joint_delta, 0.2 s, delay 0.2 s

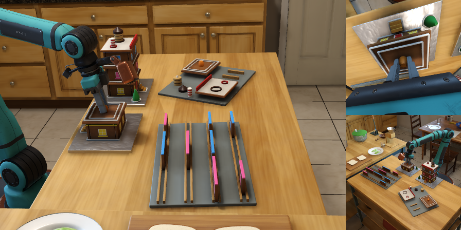R joints 7 -24 121 5 71 -21, 459 -32 958, 21 5 -98, -23 97 0, 21. Base. Camera 1120 -1228 1597, -30 84 -45, 95 31 -5

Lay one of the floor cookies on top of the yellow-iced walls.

R500500504500495500499 B500500500
